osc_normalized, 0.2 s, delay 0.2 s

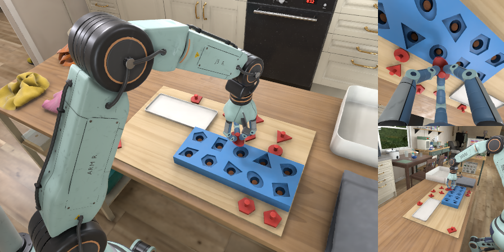R 454 -163 905, 1 0 -100, -5 100 0, 9, tips 0 -11 146, 12 7 147, -11 7 146. Base. Camera -78 -353 1526, 57 40 -71, 50 -86 -8

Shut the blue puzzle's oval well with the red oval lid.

[-0.180, -0.190, -0.052, -0.008, -0.006, 0.016, 1.00, 0.000, 0.000, 0.000, 0.000, 0.000, 0.000, 0.000, 0.000, 0.000, 0.000, 0.000, 0.000]
